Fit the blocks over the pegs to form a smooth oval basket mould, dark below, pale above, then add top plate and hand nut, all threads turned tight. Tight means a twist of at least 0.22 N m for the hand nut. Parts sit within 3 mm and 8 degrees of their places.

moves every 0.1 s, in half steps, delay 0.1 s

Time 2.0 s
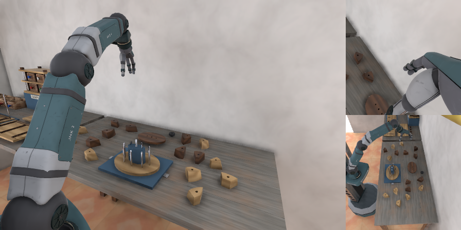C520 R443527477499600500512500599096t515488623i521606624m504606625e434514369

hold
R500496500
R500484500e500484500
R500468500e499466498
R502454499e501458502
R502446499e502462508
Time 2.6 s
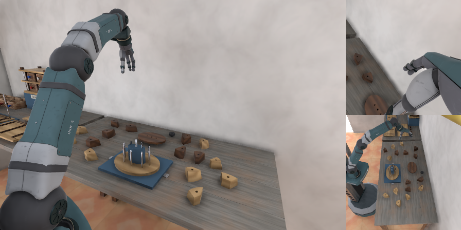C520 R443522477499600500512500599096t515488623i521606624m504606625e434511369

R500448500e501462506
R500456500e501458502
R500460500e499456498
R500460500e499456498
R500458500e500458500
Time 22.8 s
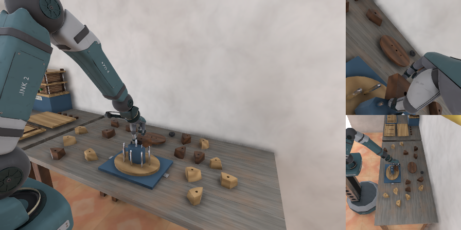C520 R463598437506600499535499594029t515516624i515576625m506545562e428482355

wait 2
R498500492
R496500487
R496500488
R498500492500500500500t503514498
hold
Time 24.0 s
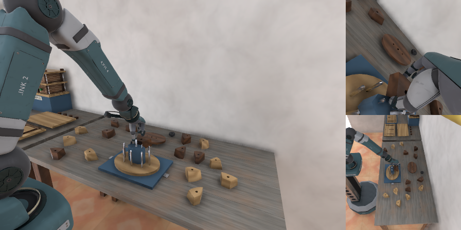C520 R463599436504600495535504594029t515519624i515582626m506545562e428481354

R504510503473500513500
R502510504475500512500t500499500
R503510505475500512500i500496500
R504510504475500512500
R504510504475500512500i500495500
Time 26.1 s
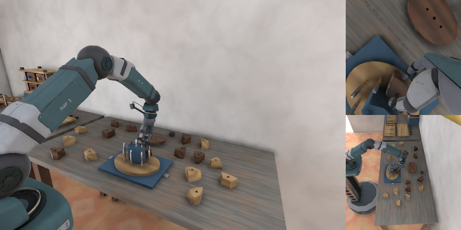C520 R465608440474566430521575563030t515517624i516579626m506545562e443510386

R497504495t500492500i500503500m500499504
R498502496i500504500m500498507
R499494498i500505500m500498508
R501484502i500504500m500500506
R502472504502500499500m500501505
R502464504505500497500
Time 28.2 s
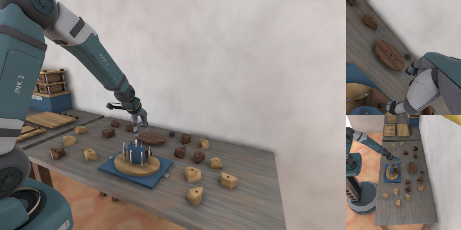C520 R465590440506600498535500594040t515509624i515585626m506544574e427480352

B521500500
R502502504 B529500500
R502502504500500500500 B524500500
B511500500
hold
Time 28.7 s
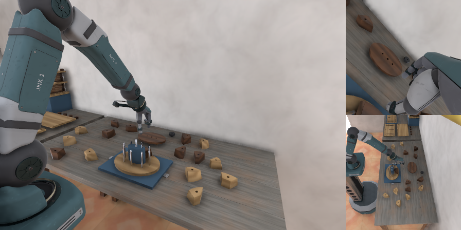C520 R468590450506600498535500594040t515509624i515585626m506544574e430480361

hold
R501502502
hold
hold
R508504507501504502500t500497501i500503500
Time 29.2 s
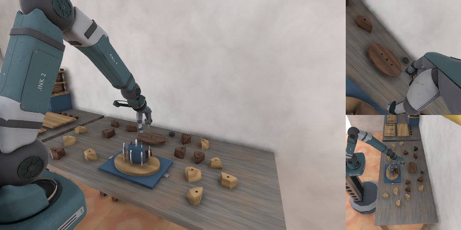C520 R468590450506600498535500594040t515509624i515585626m506544574e430480361

R520508517502508504500t500489501i500510500
R533514531503512505500t500490500
R546520540505516506500
R563526551509522509500
R574530559510526511500
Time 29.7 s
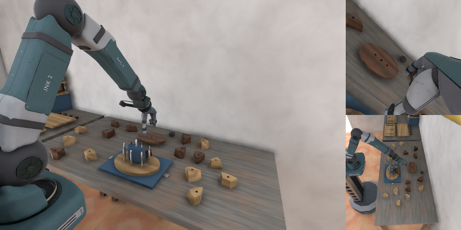C520 R475593456502600500543499590055t515499625i515594626m506544574e434484368

R579532561511528513500
R582532558511528513500
R586532556510528511500
R589532554510528511500
R590532551512528510500
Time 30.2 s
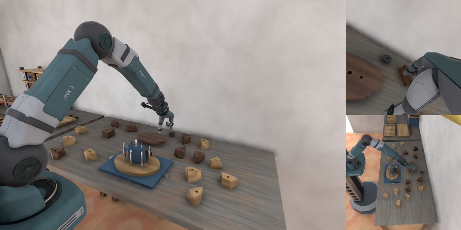C520 R495601472492599509564498576055t515499624i515595626m506544574e447497382

R588532548512528510500
R584532543512526510500
R579532539511524508500
R566530530510518506500
R550526520506514504500
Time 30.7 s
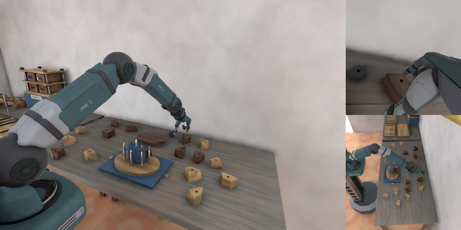C520 R517610485485597521581500559055t515499624i515595626m506544574e459516392

R528518511504508503500
R513514505503504501500
hold
hold
hold
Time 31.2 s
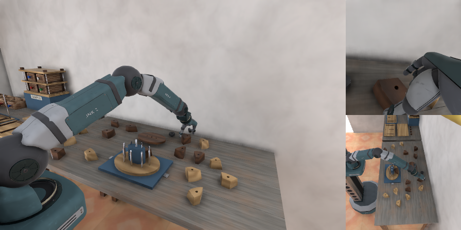C520 R524614489484596525585500553055t515499624i515595626m506544574e463524395

R500504500t500505500i500496500
R500512500
R500520500t500505500i500496500
R500524500t500505500i500496500
R500522500t500505500i500496500
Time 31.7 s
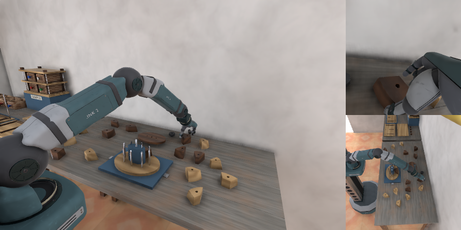C520 R524617489484596525585500553048t515504624i515590626m506544574e463525395

R500514500t500505500i500496500
R500506500t500505500i500496500
Rt500504500i500496500
Rt500504500i500496500
Rt500504500i500496500
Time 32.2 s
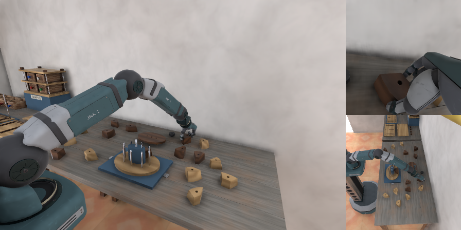C520 R524620489484596525585500553038t515510624i516584626m506544574e464527396

Ri500496500
Rt500503500i499496500
Rt500499500i499499500
Rt500504500i500496500m500500499
Rt501507499i501493499m500500497
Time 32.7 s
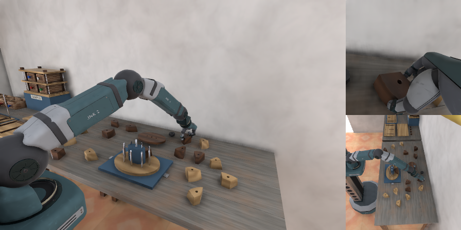C520 R524620489484596525585500553035t515512624i515580626m506544574e464527396

hold
Rt501509499i501491499m500500497
Rm500500497
Rm500500497
Rm500500497
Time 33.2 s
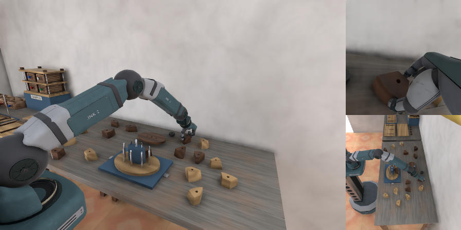C520 R524620489484596525585500553031t515515624i515578625m506544569e464527396

Rm500500497
hold
Rm500500497
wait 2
R500500500499496498500m500501498
R500500500496492496500
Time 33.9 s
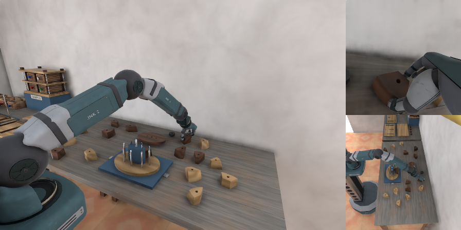C520 R524620489484596525585500553031t515515624i515578625m506544564e464527396

R499500503490486494500
R499502503487482491500
R499502503486478489500
R497500504485476487500
R497500504487474487500
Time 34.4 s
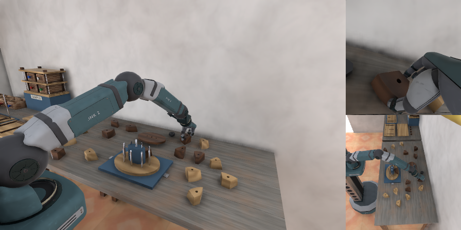C520 R524620489488598515577500564031t516515624i515578625m506545563e464529396

R497502504487474487500
R497502504488474486500
R496500502489478487500
R496500502493484490500
R498502501495488494500
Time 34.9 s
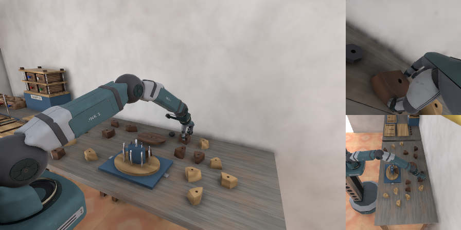C520 R524620489499600501560500580031t516515624i515578625m506545563e463531398

hold
hold
Rt499506500i500494500
Rt500502500i500498500
Rt500499500i500501500
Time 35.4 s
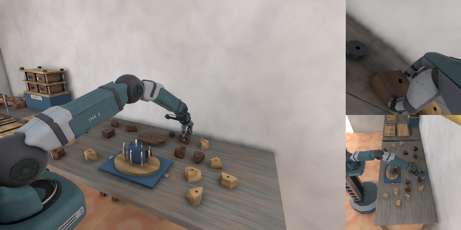C520 R524620489502600499556500583031t515515624i515578625m506545563e463531398

Rt500497500i500503500
Rt500495500i500505500
Rt500493500i500506500m500499505
Rt500496500m500498507
Ri500502500m500499509
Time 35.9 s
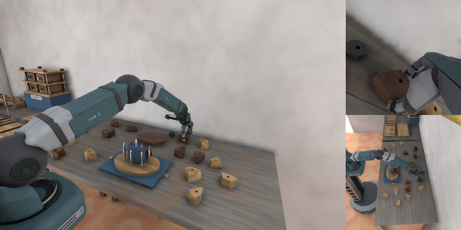C520 R524621489502600499556500583038t515510624i515583626m506544564e463531398

Rm500500506
Rm500501504
hold
hold
R500492500t500493500i500507500m500500501
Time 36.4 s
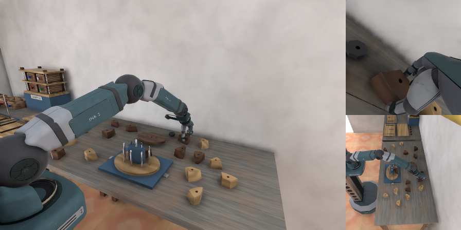C520 R524620489502600499556500583041t515508624i515585626m506544573e463531398

R500484500501502502500
R499480503505510506500
R497478504509516509500
R496480504511522513500
R496484506512524514500t500499500
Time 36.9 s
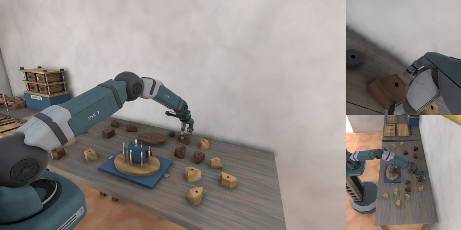C520 R523616490497600503563499578051t515502624i515592626m506544574e463529397

R498492505511520513500
R499496503507514510500
R498498501504508504500
hold
hold
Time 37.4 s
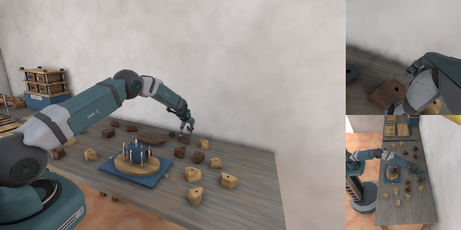C520 R522614491489599512573500568052t515501624i515592626m506544574e462527397

hold
R500506500t500506500i500496500
R500512500
R500522500i500496500
R501526497t500505500i500496500
R501522497t500505500i500496500
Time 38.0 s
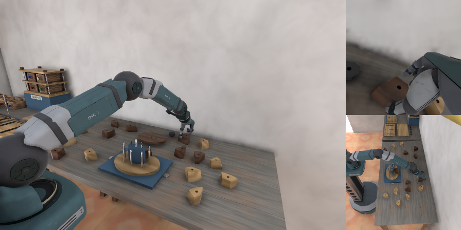C520 R522618491490599511573500568044t515507624i515588626m506544574e463529397

R500516500t500505500i500496500
Rt500504500i500496500
Rt500504500i500495500
Ri500495500
Rt500503500i500495500
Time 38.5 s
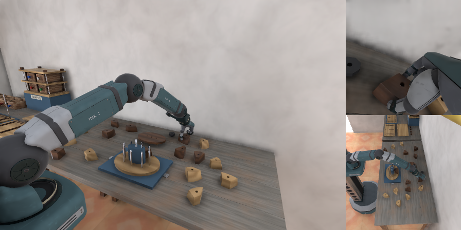C520 R522620491490599511573500568034t515513624i515581626m506544574e463531398

Rt500503500i500495500
Rt500499500i500495500
Rt501504500
Rt501511499i501490499m500500497
Rt501518497i502486497
Rt501516498m500500497
Rt501518498i502483497m500500497
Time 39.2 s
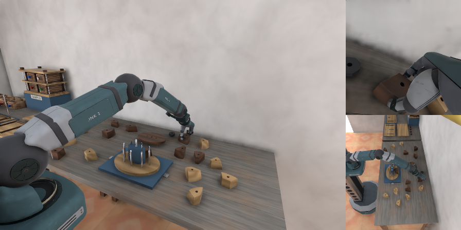C520 R522620491490599511573500568030t515515624i515576626m506544572e463531398

Rm500500497
R497498499497498499500m500500497
R494492501496496500500m500500497
R487484504492490497500
R474474506488480495500t500517497m500500497
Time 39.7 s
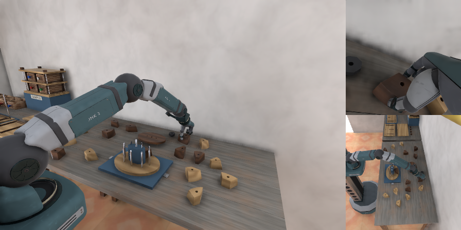C520 R522620491489599510572501569029t516516625i516577626m506544567e463530398

R460468509481470494500
R445464510476460492500m500500497
R435464512471452490500
R432466511471448490500
R431474510471448492500m500501499
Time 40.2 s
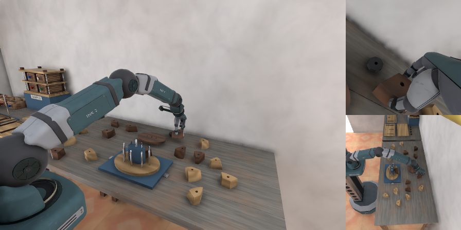C520 R510612492497599489548511587029t515516625i516577626m506544564e458527400

R430482508472448494500
R428488504472446494500
R430492503474446493500
R432494502475446495500
R433496500476444496500
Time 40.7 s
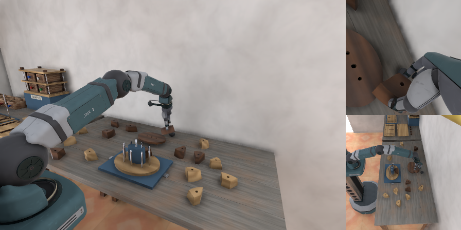C520 R493607493516593467503533594030t515516625i516577626m506545563e450529404

R434500497476444496500
R433500495477444498500t502517497
R434500493478444500500
R436502492479444499500
R437502489480444501500
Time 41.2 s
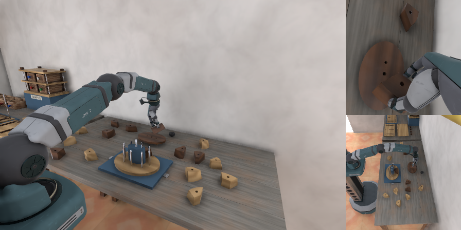C520 R476606492538585462459552575030t515516625i516577626m506545563e443533409

R437502489479444502500
R437502486479444503500
R439502485480442505500
R442502482480442505500
R444504481479444508500
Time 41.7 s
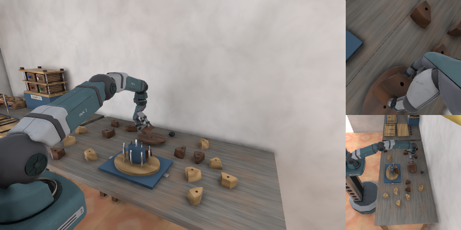C520 R460607489554580472428561533030t515516625i516577626m506545563e435534411

R444504481479444508500
R444508481480444510500
R445510478481444512500
R448512477479444512500
R448512477480446514500
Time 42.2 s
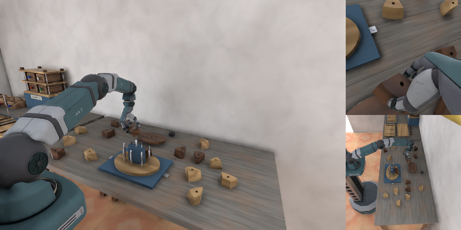C520 R445609484558581488419555480030t515516625i516577626m506545563e427534413

R450514476481446516500
R450512476479446517500
R454512474480446519500
R454514474479446521500
R455512471478448522500
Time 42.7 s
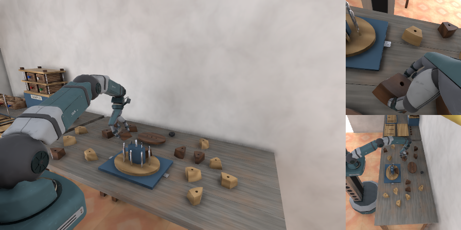C520 R430612478548588501435536433030t515516625i516577626m506545563e419535414

R455512473478450522500
R458514474478452524500
R461514475480456523500
R469516477484464521500
R479516484487474515500
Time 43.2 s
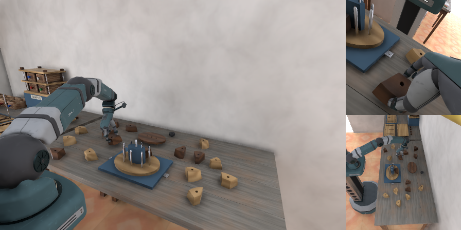C520 R418616471527596500468509406030t515516625i516577626m506545563e413537414

R488516490491484509500
R496512496496492504500
R499508498
R500504500
R500502500500500500500
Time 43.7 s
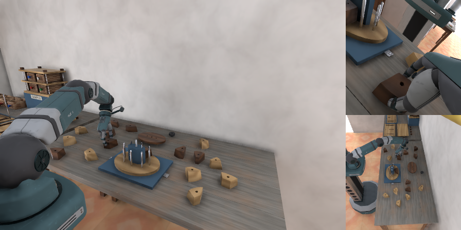C520 R414620468519598497481500402030t515516625i516577626m506545563e411540415

hold
hold
Rt501510499i500489499
R500502500t500502500i500498500
Rt500498500i500502500
Rt500496500i501504500
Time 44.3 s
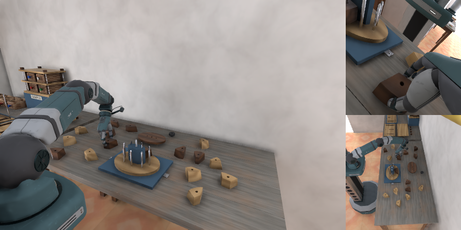C520 R414620468519598497481500402031t516515625i515578626m506545563e411540415

Rt500494500i501506500m500500502
Ri500505500m500499506
Rt500497500m500498507
Ri499500500m500499507
Rm500500506
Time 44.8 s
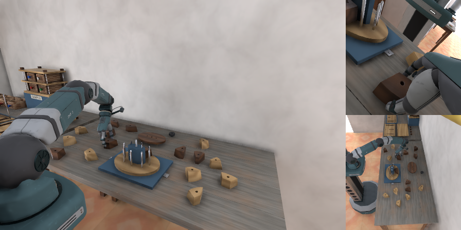C520 R414620469519598497481500402039t515509625i516584626m506543569e411540415

Rt500501500
hold
Rm500500501
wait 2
R500492500t499492500i500509500
R500486500501504497500
R499480498507510492500
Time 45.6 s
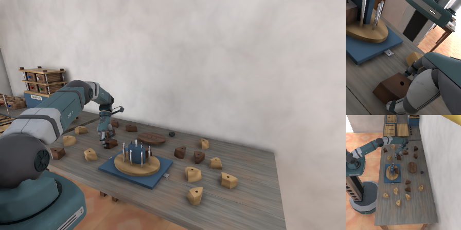C520 R414620469519598497481500402041t515509625i515585626m506543574e411540415

R499476498512518488500
R501474497517528480500
R499478498522536476500
R499480498523544475500
R499484498525548474500
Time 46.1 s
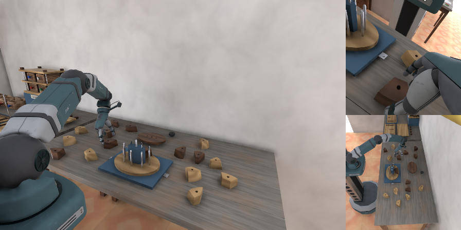C520 R414614468533594503463516408051t515502625i515592626m506543574e411529411

R502486499526550476500
R502486499526552480500
R503488501527552482500
R503488501526554485500
R503490501524556486500
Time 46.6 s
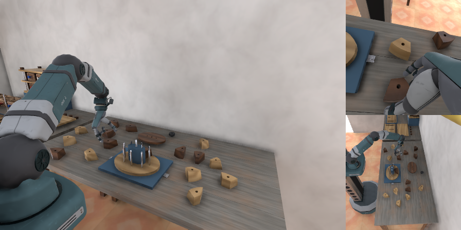C520 R414610468554584504433545441051t515502625i515592626m506543574e410516406

R503492501523556488500
R504494503525556492500
R505496502524556495500
R505496502522556496500
R504498503523556497500
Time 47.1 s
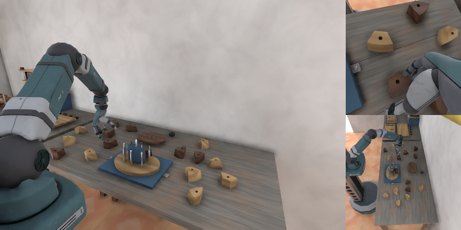C520 R415608468561579492421560493051t515502625i515592626m506543574e412508400

R504500503524558499500
R504500500523558502500
R504502500522556505500
R505504502523556506500
R507506501522556509500
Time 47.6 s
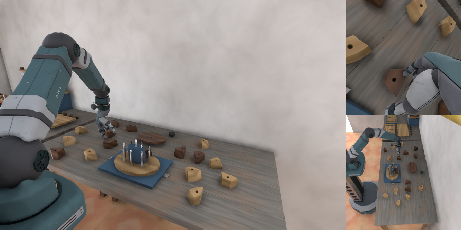C520 R416608468552583478431555546051t515502625i515592626m506543574e414501395

R506506499523556511500
R506506499522556514500
R506506499523556515500
R508508498522554518500
R507508496522552518500
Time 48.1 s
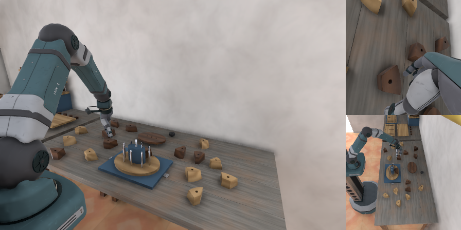C520 R417610468529592475461535585051t515502625i515592626m506543574e416496389

R507508496523552520500
R507508496522552522500
R509508496523552524500
R509508496524550526500
R506508495521544525500
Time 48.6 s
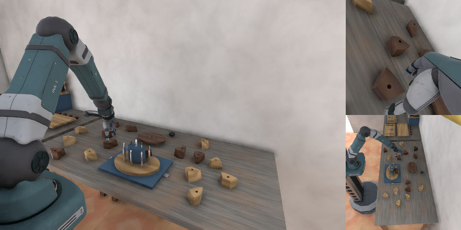C520 R418613468500599488503512599051t515502625i515592626m506543574e419493385

R506506495518536522500
R505506497514526515500
R504504498510516511500
hold
R500500500501502502500
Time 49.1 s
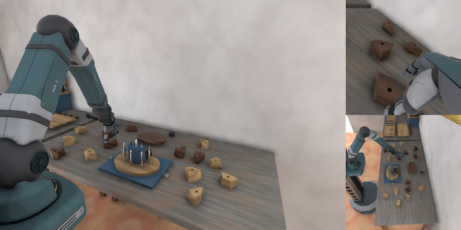C520 R418614468481598506531500595051t515502625i515592626m506543574e420492384

hold
hold
R500504500t500503500i500497500
R500510500
R500518500i500497500
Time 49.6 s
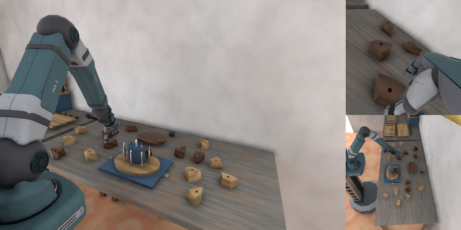C520 R418615468480598506532500595050t515502625i515592626m506543574e420492385

R500522500t500503500i500497500
R500520500i500497500
R500514500t500503500i500497500
Rt500503500i500497500
Ri500497500
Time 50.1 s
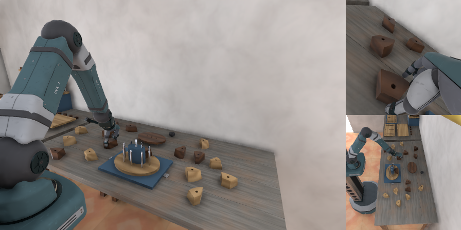C520 R418619468480598506532500595043t515506625i515587626m506543574e420495388

Rt500503500i500497500
Ri500497500
Rt500503500i500496500
Ri500496500
Rt501503500i500496500
Rt501503500i500495500
